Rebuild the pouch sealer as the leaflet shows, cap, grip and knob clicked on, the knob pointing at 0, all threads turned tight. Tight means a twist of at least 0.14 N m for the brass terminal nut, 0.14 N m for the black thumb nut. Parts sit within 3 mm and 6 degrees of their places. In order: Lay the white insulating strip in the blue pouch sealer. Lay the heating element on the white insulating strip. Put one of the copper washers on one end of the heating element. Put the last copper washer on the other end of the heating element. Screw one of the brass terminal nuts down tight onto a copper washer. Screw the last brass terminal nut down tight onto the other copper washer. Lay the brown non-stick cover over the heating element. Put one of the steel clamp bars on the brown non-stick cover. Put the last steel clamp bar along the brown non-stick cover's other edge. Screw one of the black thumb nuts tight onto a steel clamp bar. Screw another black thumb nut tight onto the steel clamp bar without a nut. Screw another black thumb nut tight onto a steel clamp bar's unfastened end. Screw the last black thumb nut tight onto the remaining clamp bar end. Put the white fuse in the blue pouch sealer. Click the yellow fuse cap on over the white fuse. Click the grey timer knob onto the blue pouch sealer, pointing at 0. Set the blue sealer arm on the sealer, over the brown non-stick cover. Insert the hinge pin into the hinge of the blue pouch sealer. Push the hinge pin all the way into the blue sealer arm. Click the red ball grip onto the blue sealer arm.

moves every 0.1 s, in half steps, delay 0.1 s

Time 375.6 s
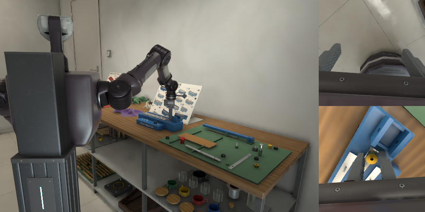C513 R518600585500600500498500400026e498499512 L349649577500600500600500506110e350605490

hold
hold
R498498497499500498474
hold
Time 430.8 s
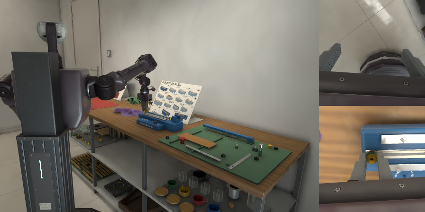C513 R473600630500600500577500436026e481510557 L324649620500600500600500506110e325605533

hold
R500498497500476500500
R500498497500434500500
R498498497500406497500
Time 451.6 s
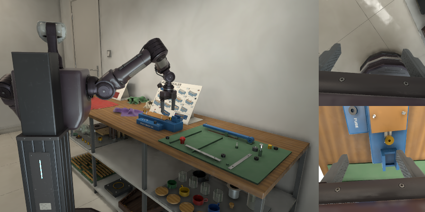C513 R516586571500600500571500570086e493493502 L324649620500600500600500506110e325605534

R544512404e487494445
R544512404500502500500e483492450
R545510405500502500500
R542512405
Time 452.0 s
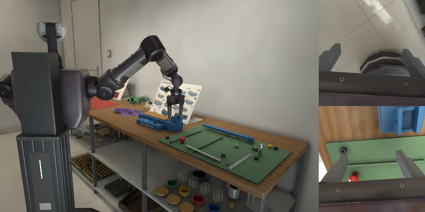C513 R528590548500600500573500569086e490491489 L324649620500600500600500506110e325605534

R542512405499502498500
R543512407
R543510407500502500500
R543510407500504500500
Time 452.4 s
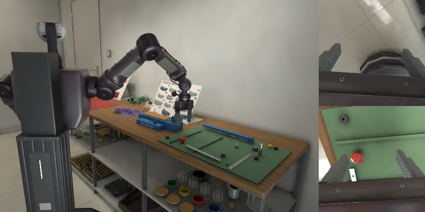C513 R537592530500600500573500568086e486490482 L323649620500600500600500506110e325605534

R538510416
R533508426
R523506446
R515504467
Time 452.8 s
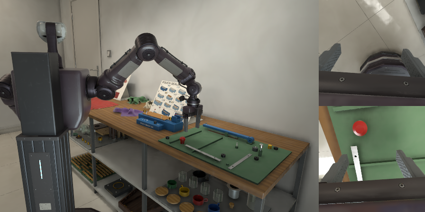C513 R544595514500600500574500567086e485491478 L324649620500600500600500506110e325605534

R507500482
hold
hold
R499498498502502499500
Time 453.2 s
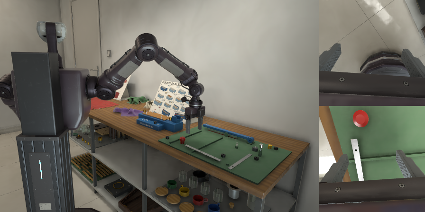C513 R545595513500600500574500567086e485491478 L324649620500600500600500506110e325605534

hold
hold
B499500500
B492497500
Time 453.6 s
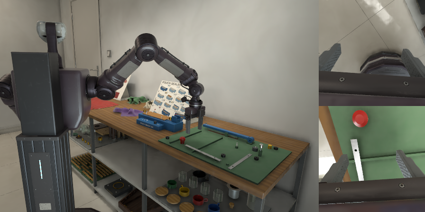C513 R545595512500600500575500566086e485491478 L324649620500600500600500506110e325605534

B479491500
R500500493500500500500 B466486500
B455482500
B449479499
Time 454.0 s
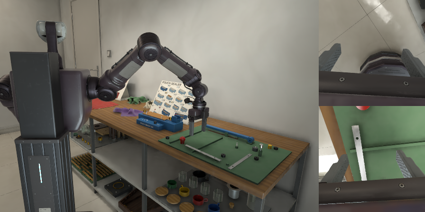C513 R552595499500600500575500566086e491491465 L330649607500600500600500506110e332605520

B449479499
B454481500
B463485500
B475490500
